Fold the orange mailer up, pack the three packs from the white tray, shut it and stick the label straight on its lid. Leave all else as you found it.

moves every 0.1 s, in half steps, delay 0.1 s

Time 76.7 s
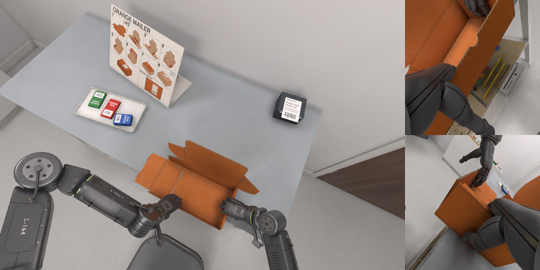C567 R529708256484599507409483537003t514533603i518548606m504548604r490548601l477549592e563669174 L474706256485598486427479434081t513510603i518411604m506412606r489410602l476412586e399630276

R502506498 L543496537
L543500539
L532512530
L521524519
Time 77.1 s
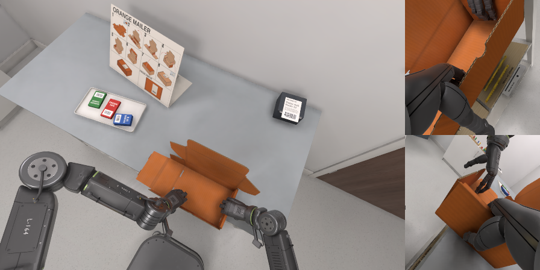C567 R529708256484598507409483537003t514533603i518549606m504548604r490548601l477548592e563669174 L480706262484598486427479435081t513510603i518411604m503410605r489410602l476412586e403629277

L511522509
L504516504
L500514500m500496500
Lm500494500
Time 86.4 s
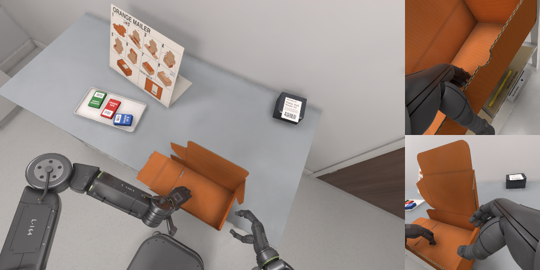C567 R527678248431568526528491596045t512511604i517568605m503568605r490569603l477570592e576646144 L483708264487599489427483434081t513511603i518411604m503420606r489410602l476412586e404631277

R382532564503436430500 Lm501507502
R396546569503436430500 Lm500505502
R419568570503438430500 Lm500503502
R444588566503438430500 Lm500502502
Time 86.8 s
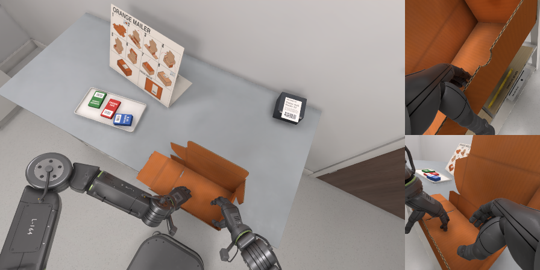C567 R512686258456589507489487599045t513511604i517568605m503568605r490569603l477570592e573651168 L482708264487598489427483434081t513510603i518411604m503420606r489410602l476412586e404631277

R468604558505438429500e456508615 Lm500500502
R483608543504442436500 Lm500498502
R492600529504450444500 Lm500496502
R497586514503462458500 Lm500495502
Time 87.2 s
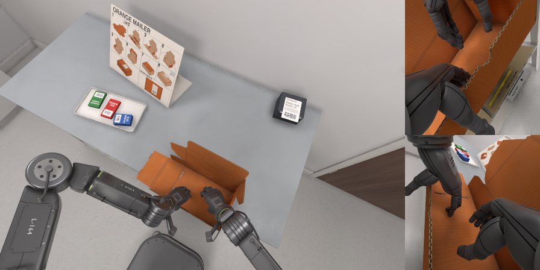C567 R509702265489599499455496589045t513511604i517568605m503568605r490569603l477570592e567653184 L482708264487598488427482434081t513510603i518411604m504419606r489410602l476412586e404631277

R498572506502478474500 Lm500493502
R500554502 Lm500492501
R498534500 Lm500490501
Lm500489500
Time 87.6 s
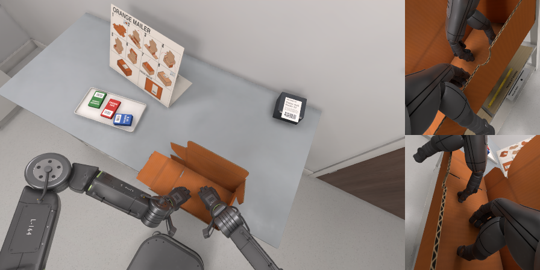C567 R509710266500600500446500584045t513510604i517568605m503567605r490569603l477570592e564655187 L482708263487598488427483434081t513510603i518411604m504417606r489410602l476412586e404631277

Lm500489500
Lm500488499
Ri501501501m501501501 Lm500487499
Rm501502501 Lm500486499
Rt500502500
Lm500485498
Ri501502501 Lm500484498
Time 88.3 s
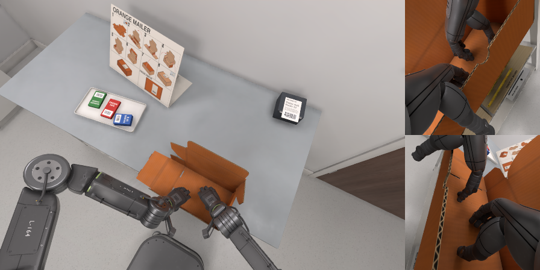C567 R509710266500600501447499584045t512510604i517567605m504568605r490569603l477570592e564655187 L482708263487598489427483434081t513510603i518411604m503415606r489410602l476412586e404631277

Lm500483497
Rm500502501 Lm500482497
Lm500481497
Rt500502501i502503500m500503501
R502522500t501503501 Lm500480496
Lm500479496
hold
Lm500478495
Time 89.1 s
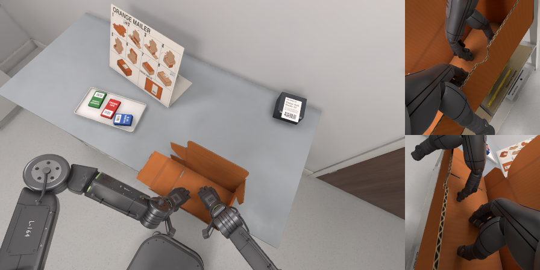C567 R509710266501600500446500584045t512510605i518568605m504568605r490569603l477570592e564655188 L481708263487598488427482434081t513510603i518411604m503414606r489410602l476412586e404631277

Lt500498501i499501501m500483497
L505484508t500490501i499510501m500500499r500506500l500504502e506478502
Rt501502500 L511432513i500509501m500509499r500512500l500509504e498446500
Ri500502500 L498390528491496493500t500492501r500512500e459432493
L469370542486486475500t500494500i500505500m500511500r500505500e392442481
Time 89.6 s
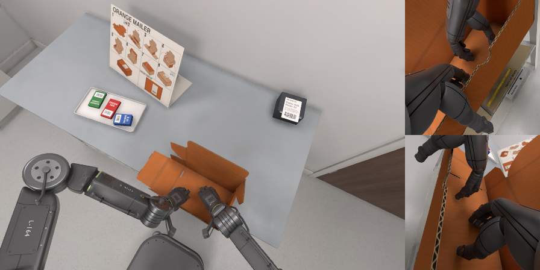C567 R509710267501600500446500584045t513509605i519567605m504567605r490569603l477570592e564655188 L482703264486598487427480434070t513502604i518420605m503417605r490418602l476418589e403626277

Rm499504501 L424392561479478457500t500491501i500505501m500500501r500504500l500503502e329474460
Rt499504499 L387426580474472448500t501476499i499513501m500502501
Ri499502500 L366460595472470442500t500494500i500503500m500503500
Rm499504501 L359482606472468440500t501483498i500509499m500509499
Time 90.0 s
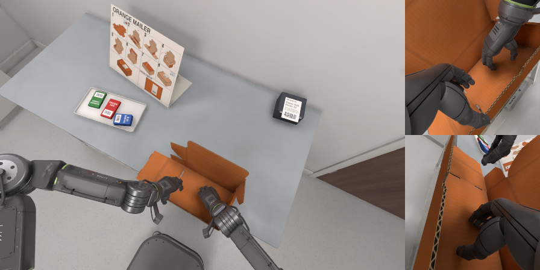C567 R509710267501600500446500584046t513510604i518568605m504567605r490569603l477570592e564655187 L472687273508597476432488428049t513487605i517429606m503422606r490424602l476422591e375624269

L390508620474468440500t499512500i500494499m500501499
Ri499503501 L437538635474466440500
L488566647476468445500i500493500
Rt500505501m500505502 L522584651481470451500
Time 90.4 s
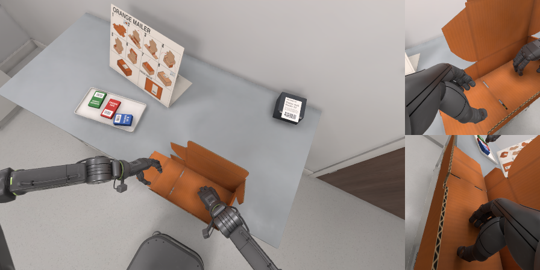C567 R508710266500600501446500584046t512509604i518568605m503568605r490569603l477570592e564655187 L458688291543583465442496419055t512493605i517426605m503425605r490424602l476422591e360630260

L550582615488478465500
L574568553
Rt500505500 L565544488e557496536
Rt500506500 L538524437e534440528
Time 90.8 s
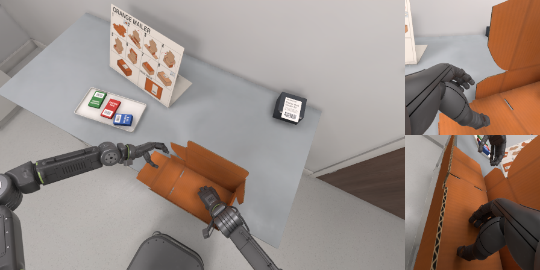C567 R508710267500600500446500584045t512509605i518567605m503567605r490569603l477570592e564655187 L466699307561571465450500413059t512496605i517424605m503424605r490424602l476422591e371639266

Re498510500 L512508413e532394524
Ri499504500m500506501 L498502406e535386520
L508498411e539408517
Rt500507499 L524500418498500502500i501502500e541444515
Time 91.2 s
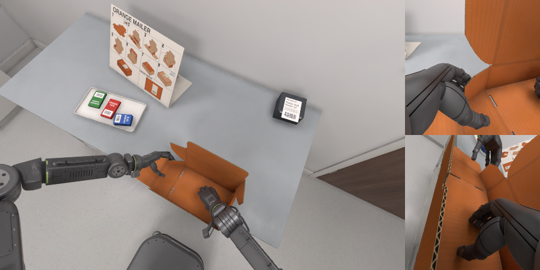C567 R508710266500600500446500584045t513510605i518568605m503568605r490569603l477570592e564655188 L469700295562570466451501413060t512496605i517422605m503424605r490424602l476422591e376624270

L546500433e549466519
L563502448498500502500i501504501e566480524
L574502467e576484525
L579502485
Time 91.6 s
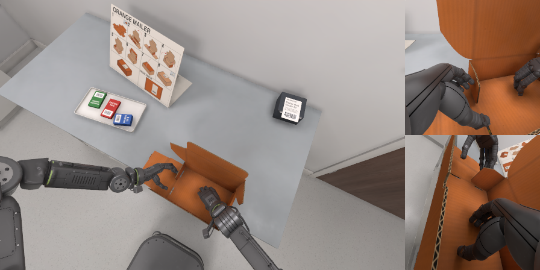C567 R509710266500600501446500584046t513510604i518568605m503568605r490569603l477570592e564655187 L476700284562571466452501412060t512497605i518424605m503424605r490424602l476422591e385619273

L572502499i500502500
L561502512
Rm500505502 L547502519i500500499
Ri498503501 L535502520i500498500
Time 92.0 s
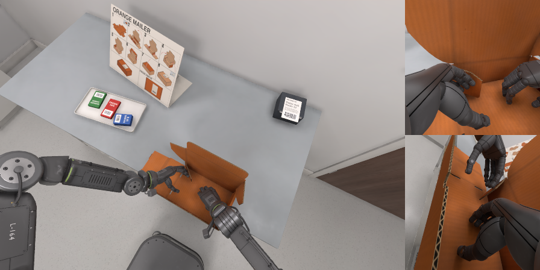C567 R509710266500600501446500584046t513510604i518568605m503568605r490569603l477570592e564655187 L486700284562571466452500413058t512497605i518427606m503425605r490424602l476422591e395619275

Rt500507501 L525502516i500498500m500499501
Li500498500
L474502506500504500500
Rt500504500 L420500505500508500500m501499500
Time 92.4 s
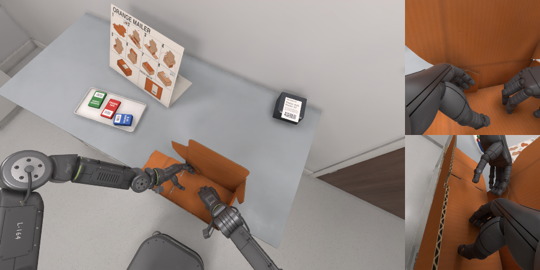C567 R509710266500600501446500584044t512513605i517569606m503569606r490569603l477570592e564655187 L490700286562571466452500412059t512497605i518425606m503425606r490424602l476422591e398619276

Rt500503500 L372498511500512500500
Ri500502499 L345498521500516498500
Rt500502499 L337500519500516500500
Ri500501499m501504501 L334502509500516502500m500501500
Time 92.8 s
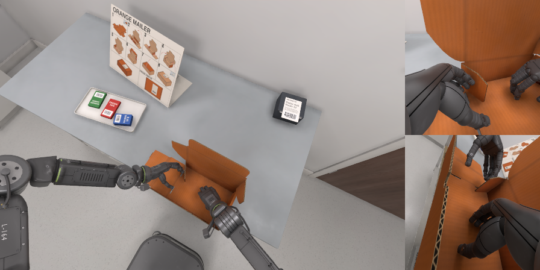C567 R509710266500600500446500584044t513513605i517569606m503569605r490569603l477570592e564655188 L473700287560570462446500416060t512497605i518425605m504424606r490424602l476422591e372628268

Rt500502499 L378502478500516502500
Rt500502500 L452500441500516502500
L509498429500514500500
Ri500500501 L527498448
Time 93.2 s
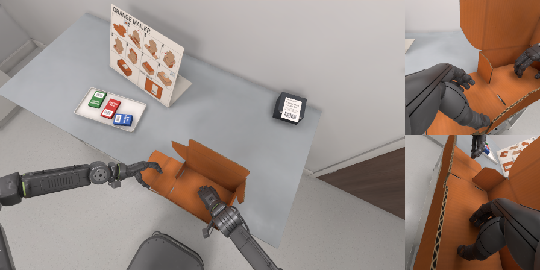C567 R509710267501600501446500584045t513511604i517570605m503568605r490569603l477570592e564655188 L456700284556571457439500420059t512496605i518425605m504425606r490424602l476422591e358635258

Ri500499501 L518500473t501501500
L507500489500502500500
Rm500505502 Lt502502500
Ri500499500
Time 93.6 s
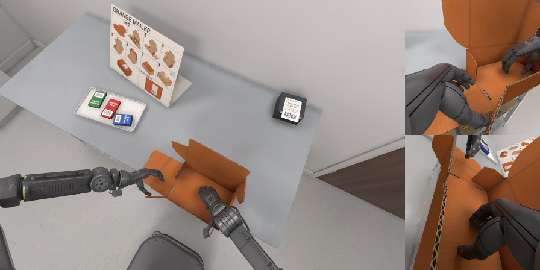C567 R509710267500600501446499584045t513511604i517569605m504568605r490569603l477570592e564655187 L458700279555571456437500422059t511496605i518425605m504425606r490424602l476422591e359634258

Rt499502501i500498500
Lt502502500
L504500506
Rt499501500 L520500527t503503500
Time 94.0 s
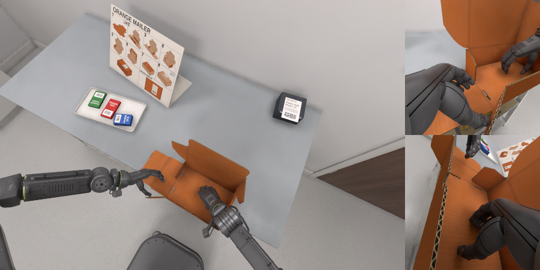C567 R508710267501600500446500584045t513511605i517569605m504568605r490569603l477570592e564655188 L459700279555571456437501422059t512496605i518425605m504425606r490424602l476422591e359634259

L539500549e542504533
Ri501498500m500506502 L562498558e559504544
Ri501497500 L576498553t501501499e574496551
L587496534t499499500e580490551
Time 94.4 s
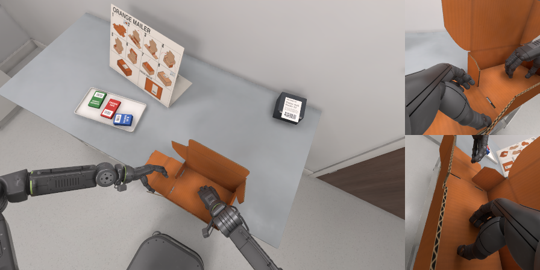C567 R508710267501600501446500584045t513511605i517569605m504568605r490569603l477570592e564655188 L465700285555570455437500423061t514499605i518425605m504425606r490424602l476422591e366635264

Rm499506502 L591498512
Rm499507502 L587498486t498499500
L580498466t499499500
Rt499501500 L565498449
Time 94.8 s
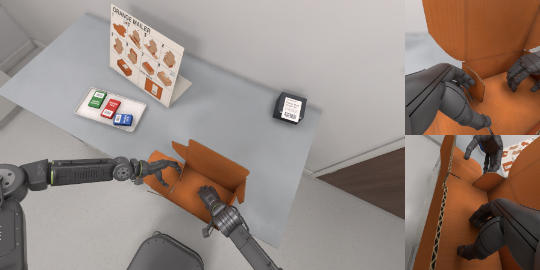C567 R508710267501600501446500584045t513511605i518569605m504567605r490569603l477570592e564655188 L478699287555570455437500422060t513498605i518425605m504425606r490424602l476422591e380630272

L546500443
Ri501497500 L528502444i500499500
L515502449
L505502458
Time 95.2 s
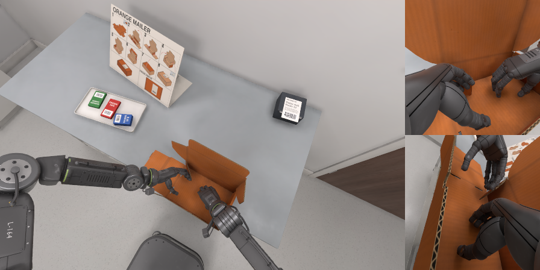C567 R508710267501600501446500584045t513511604i518569605m504568605r490569603l477570592e564655188 L486699278556570456437501422060t513497604i518424605m504425606r490424602l476422591e391621275

Ri500497500m499507501 L502502468
L501502480
Rt499500500 L496502498
Ri500496500m499508502 L476502534
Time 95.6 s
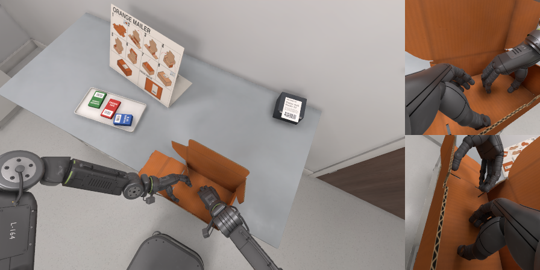C567 R508710267501600501446500584045t513511604i518569605m503568605r490569603l477570592e564655188 L486700273555571456437501422060t513497604i518424605m504425606r490424602l476422591e393619275

Rm499507502 L450502566
L421502584
L400502587e358606440
L381502578e367596429
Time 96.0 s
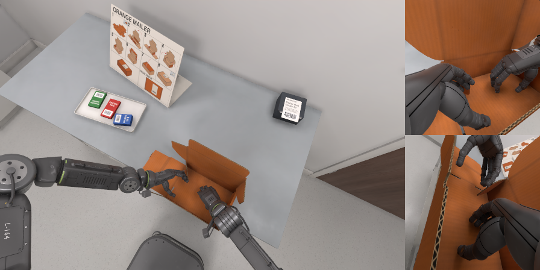C567 R508710267500600501446500584045t513511604i518568605m503568605r490569603l477570592e564655188 L479700282555570455437500423060t513497604i518424605m504425606r490424602l476422591e377630270

L380502562
L410500538
Rt499500501m500508502 L451498519
hold
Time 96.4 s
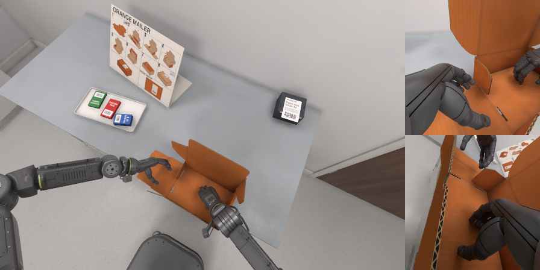C567 R508710267501600501446500584045t512511604i518568605m503568605r490569603l477570592e564655188 L462700291555571456437500422060t513497604i518424605m504425606r490424602l476422591e363638262

L498500502
Rt499499500
Ri499497500
L482500501498504502500
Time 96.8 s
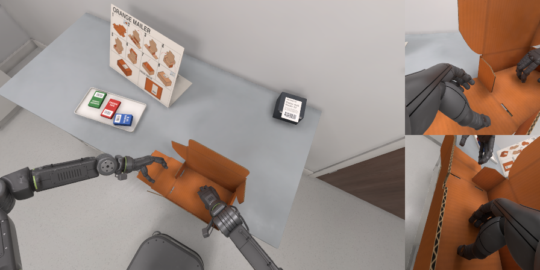C567 R508710267501600500446500584044t513511605i518568605m503568605r490569603l477570592e564655188 L461700292555571456437500422060t513497604i518424605m504425606r490424602l476422591e363639261

L452500503494508504500
Rm500509502 L429502489492512507500
L423502465491514509500
L446502440490512507500
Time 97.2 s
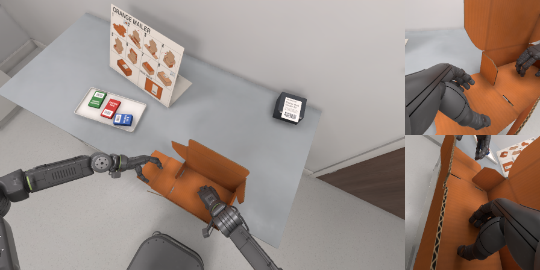C567 R508710267501600501446500584044t512511604i518567605m503568605r490569603l477570592e564655188 L452700291551571451433496425060t513497604i518424605m504425606r490424602l476422591e358639257

L477502423
L519502423
Ri499498500 L558504434
Rt500499500m501509501 L565502453e528494528
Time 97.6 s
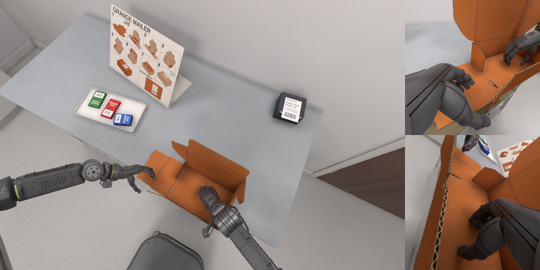C567 R508710267501600501446500584044t512511604i518568605m503568605r490569603l477570592e564655188 L451700279548570448431493428060t513497604i518424605m504425606r490424602l476422591e355637254

L550500473500502500500e524492524
Rm501509502 Le513494513
hold
hold
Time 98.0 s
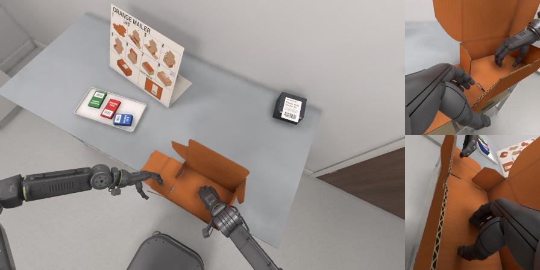C567 R508710267500600501446500584045t512511604i518568605m504569605r490569603l477570592e564655188 L457700276548570447431493428060t513497604i518424605m504425606r490424602l476422591e358637257

hold
Ri500499501 L515500521504496498500
L529500540506492496500
Rt500499501m500507502 L538498556510488493500
L540496559510486493500
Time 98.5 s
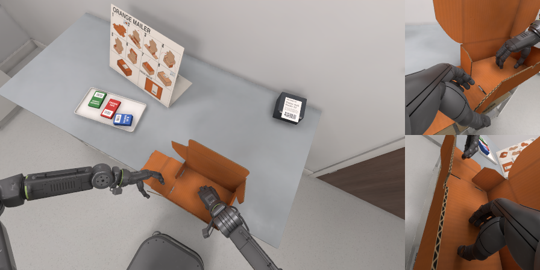C567 R508710267500600501446499584045t512511604i518568606m504569605r490569603l477570592e564655187 L460700279550571449432495427060t513497604i518424605m504425606r490424602l476422591e361638260

Rm500506502 L552496557
Rt500498500 L568494550
Rt500498500i499499499m500506501 L583496534502498498500
Rm500506501 L591498514t500497500e582478551
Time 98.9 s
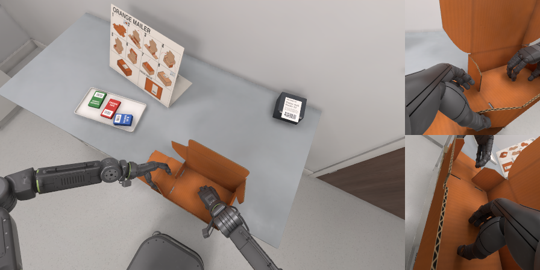C567 R508710267500600501446499584045t512511605i518567606m504569606r490569603l477570592e564655187 L468700288554571454436499423062t512499604i518424605m504425606r490424602l476422591e369638265

Ri499500499m500506501 L589498488e592454552
L582500466
Ri500501500m500505502 L565500451t501496501
L546500443
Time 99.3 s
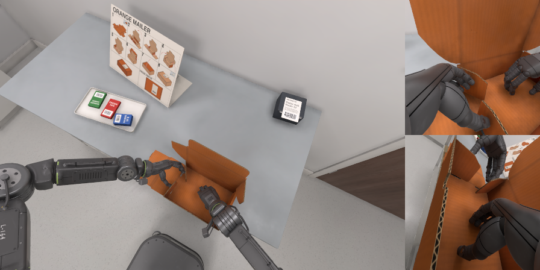C567 R508710267501600500446500584045t512510605i517567605m504569605r490569603l477570592e564655188 L482699286555570454436500423060t511498604i517424605m504425606r490424602l476422591e383630273

L526500444t502498501e583416518
Ri501501501 L513502449e555444508
Ri501501501 L505502458t502501500e534468504
Rm499504502 L502504468e522482502
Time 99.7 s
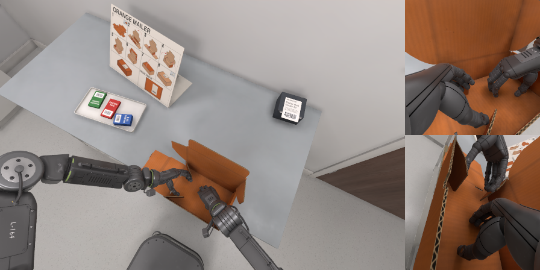C567 R508710267501600501446500584045t513511605i517567605m504569605r490569603l477570592e564655188 L486699277555570455436501423057t512494605i517424605m504425606r490424602l476422591e394618275

Ri501502500 L501502480e512490501
L496502494t502502499e494500498
L478500528t501503499e449530491
Rm499503502 L456500559
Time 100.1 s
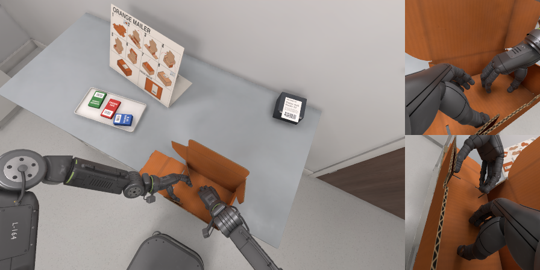C567 R508710267501600501446500584045t513511605i518568605m504569605r490569603l477570592e564655188 L486700274554571455436500423057t514495605i517424605m504425606r490424602l476422591e394618275

L429502581t500503500
Ri500501500 L402504589t500503500
Rm499502502 L379504584t499501500
Rt500498500 L373502571
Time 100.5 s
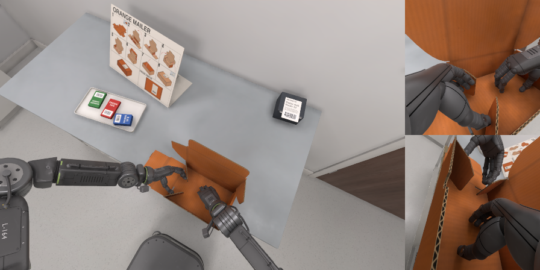C567 R508710267501600501446500584046t512511605i518568605m504569605r490569603l477570592e564655188 L476700285554570454435500424061t514498604i517424605m504425606r490424602l476422591e372637267

Ri499501500 L405498545t499499500
hold
Ri499500500 L482498507
hold
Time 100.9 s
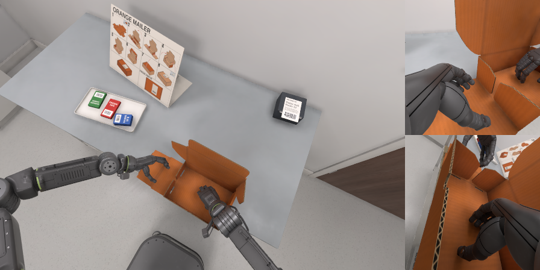C567 R508710267501600501446499584046t512510604i517569605m503569605r490569603l477570592e564655188 L462700293554571455436500423060t513497604i517424605m504425606r490424602l476422591e363642261

hold
Rt501499500
L494498498504496496500t500505500i500495500m500494500r500495500l500496498
L476494496509492487500t500510500i500493501m500489500r500491500l500492496
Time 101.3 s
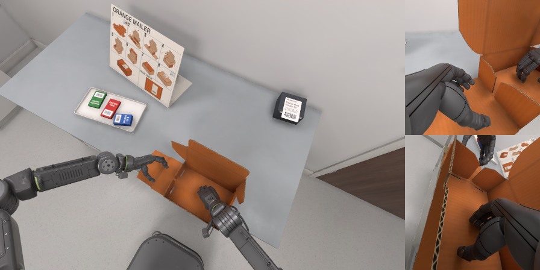C567 R508710267500600501446499584046t512510604i517569605m503568605r490569603l477570592e564655188 L461700293555571455436501423062t513498604i517423605m504424606r490423602l476422591e363642261

Rt501500501 L459490491517486479500t500513499i500488499m500486500r500487500l500491495
L445488490520484475500
Ri501499501 L443488490522482472500t500504499r500494500
Ri501499500 L447490490520484475500l499495497
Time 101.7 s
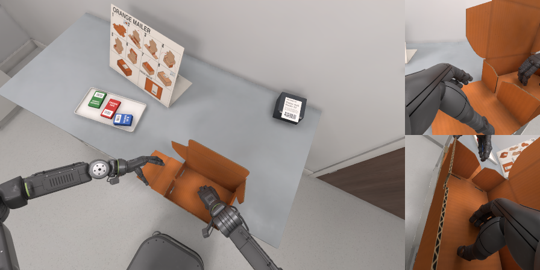C567 R508710267501600501446500584046t512510605i517569605m503569605r490569603l477570592e564655188 L454698292566567466443516419081t513510603i518412605m504410606r489411602l477416588e354644252

Rt501500500m499502501 L453492491519484479500
L459492493517486481500
L459494493515486483500
Ri500499500 L459494493515488483500
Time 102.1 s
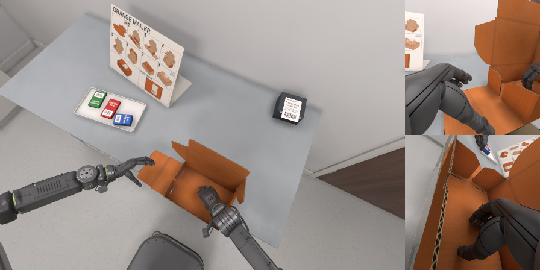C567 R508710267501600501446500584046t512510604i518568605m503569605r490569603l477570592e564655188 L448696291576561478452529417081t513511603i518411604m504410606r489410602l477415587e348651242

L455494493515486483500
Rt502500500 L457494493515488481500
L449506491520482473500e502604380
L433526491531474460500e546666326
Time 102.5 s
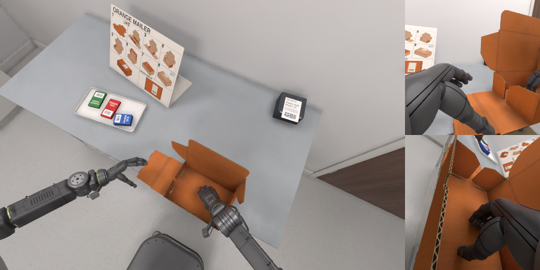C567 R508710267501600501446500584046t512510604i518568605m503569605r490569603l477570592e564655188 L441695290583554488461541417081t513511603i518411604m504410606r489410602l477415587e344660229

Rt502501501m500502502 L429554491542464447500e616716294
L443580494548456441500e695728304
L480588503542460447500e732690368
L521574521531470460500e717632443
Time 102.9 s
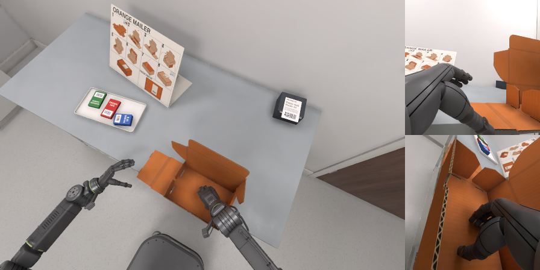C567 R508710267501600501446500584046t512511605i518568605m503569605r490569603l477570592e564655188 L431703291595528516493567426081t513511603i518411604m504410606r489410602l477415587e366693200

Rm500501501 L546548535518482475500e668580501
Rt502500500 L553522546e612542530
L543500543
L526482530
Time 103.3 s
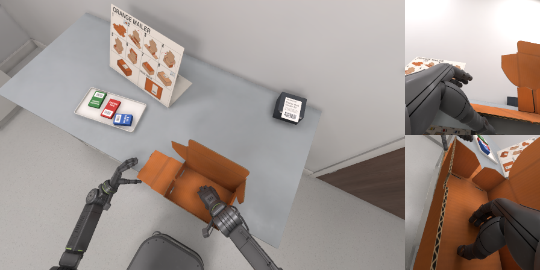C567 R508710267501600500446500584045t513511605i518568605m504569605r490569603l477570592e564655188 L438708297596515525506572431081t513511603i518411604m504410606r489410602l477415587e388703201

Rm500500502 L515466519490504499500
L509452515474510498500
L513442517456516497500
L519440519442522496500
